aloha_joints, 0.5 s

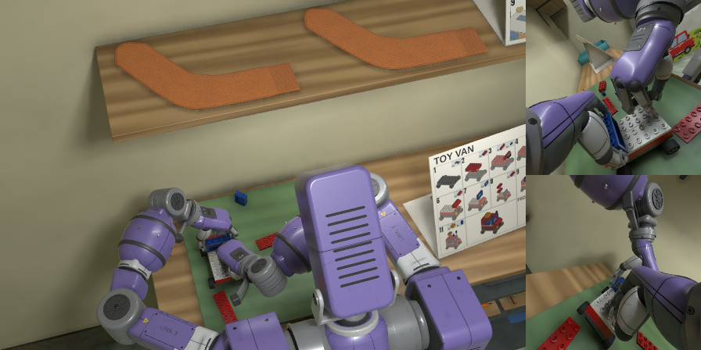R joints 121 -1 -105 113 32 -85 102, 433 173 863, 23 8 -97, 91 35 24, 0, tips 21 44 81, 18 46 124, 7 43 75, -10 40 66. L joints 102 52 -71 90 112 -74 -58, 508 174 863, -7 -2 -100, 0 100 -2, 39, tips 15 -9 125, 16 -81 125, 6 -45 63, -10 -43 56. Torso joints 346. Base. Camera -371 313 2361, 57 -16 -81, -28 -96 0
[1.788, 0.916, -1.244, 1.563, 1.952, -1.297, -1.007, 0.41, 0.015, -0.009, 0.125, 0.016, -0.081, 0.125, 0.006, -0.045, 0.063, -0.010, -0.043, 0.056, 2.110, -0.020, -1.826, 1.971, 0.561, -1.488, 1.786, 0.00, 0.021, 0.044, 0.081, 0.018, 0.046, 0.124, 0.007, 0.043, 0.075, -0.010, 0.040, 0.066, 0.346, 0.000, 0.000, 0.000]

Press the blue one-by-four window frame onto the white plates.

[1.784, 0.914, -1.246, 1.560, 1.951, -1.295, -1.010, 0.25, 0.017, -0.037, 0.120, 0.017, -0.055, 0.120, 0.006, -0.045, 0.063, -0.010, -0.043, 0.056, 2.152, -0.010, -1.767, 1.992, 0.624, -1.510, 1.757, 0.00, 0.021, 0.044, 0.081, 0.017, 0.048, 0.125, 0.007, 0.043, 0.075, -0.010, 0.040, 0.067, 0.348, 0.000, 0.000, 0.000]
